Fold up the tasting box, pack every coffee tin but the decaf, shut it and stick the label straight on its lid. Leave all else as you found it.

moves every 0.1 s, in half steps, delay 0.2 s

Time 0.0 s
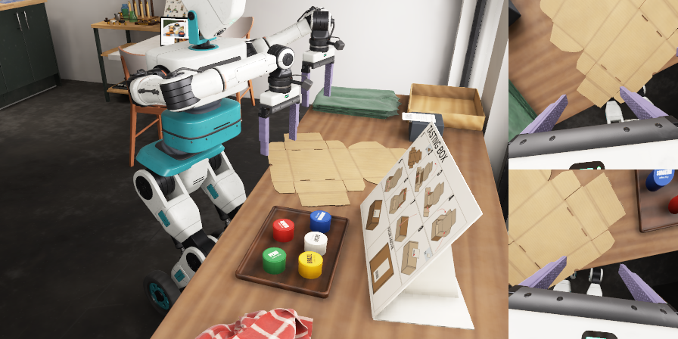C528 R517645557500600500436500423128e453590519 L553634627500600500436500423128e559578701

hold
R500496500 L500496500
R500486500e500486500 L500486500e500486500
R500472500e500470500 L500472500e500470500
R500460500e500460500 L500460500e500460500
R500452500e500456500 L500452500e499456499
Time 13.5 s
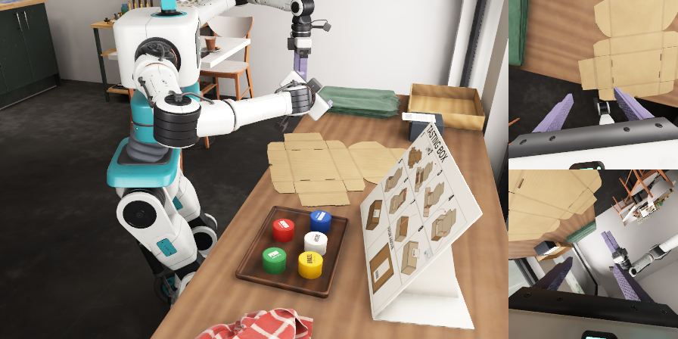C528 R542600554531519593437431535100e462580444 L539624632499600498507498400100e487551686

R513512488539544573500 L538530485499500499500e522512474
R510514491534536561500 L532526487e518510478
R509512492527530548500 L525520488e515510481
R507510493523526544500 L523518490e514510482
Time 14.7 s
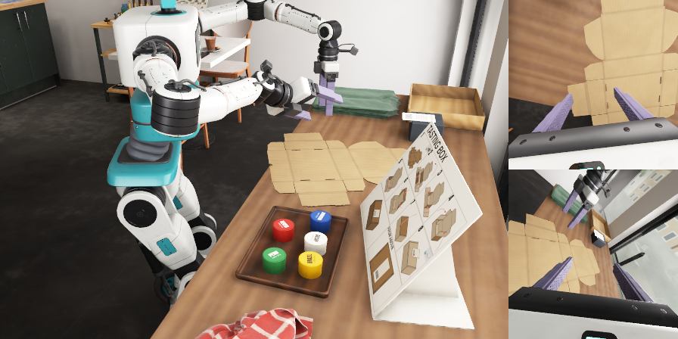C528 R548616548567550555574455450100e470573447 L563643622500600496506496400100e503563666

R499576501492562575500 L520532492
R497576500482566573500 L512532495
R493578504477568570500 L509530498
R490580504473570562500 L503530497e503508492
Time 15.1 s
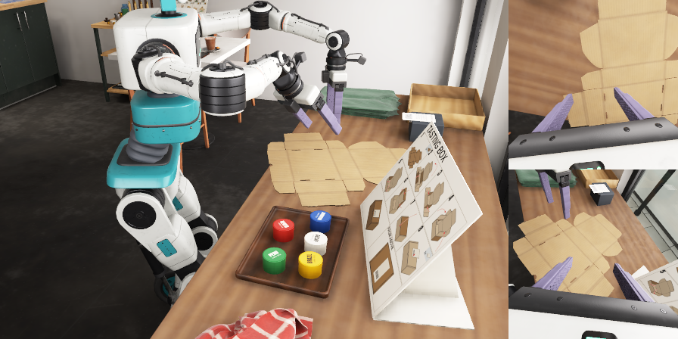C528 R548629549550581531562491422100e488568458 L567650619500600496506496400100e505568661

R490578507475560550500 L501526499
R495574510483542535500 L500522500
R499566511490524522500 L499520501
R504552510495514513500 L500514500
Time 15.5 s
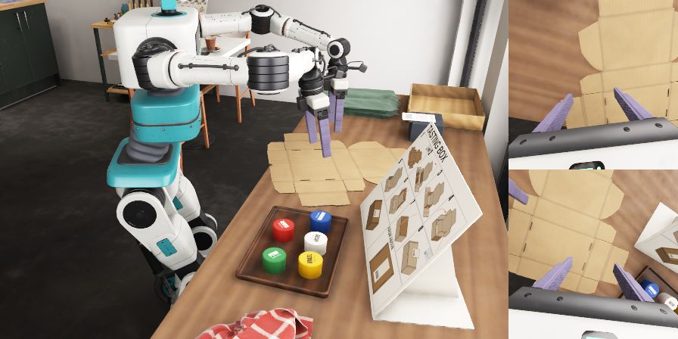C528 R547646550514599497518495402100e508568484 L569656619500600496506496400100e506570659

R503534506498506507500 L500510500
R500514503
R500502500501500499500
hold
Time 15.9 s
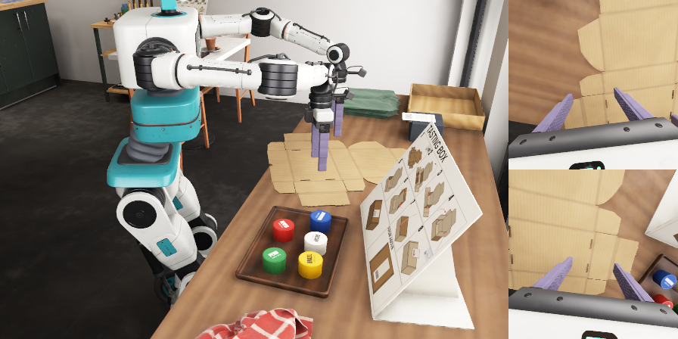C528 R547658552500600491506491401100e513574493 L569659619500600496506496400100e506573659

hold
R501526499 L503522497
R503550497500502500500e502522509 L506546495499502501500
R502560496e501524507 L508556490
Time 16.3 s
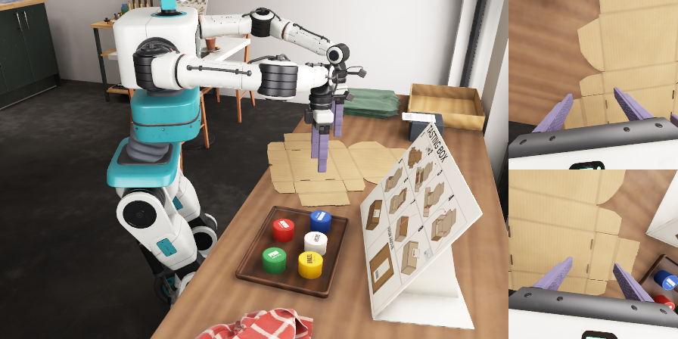C528 R547658552500600491506491401100e512575493 L569659619501600496506496400100e506573659

R503554497500502500500e501520507 L509550492500502500500
R500544497e501522507 L505540493
R500532500 L502528493
R500526500 L500516492
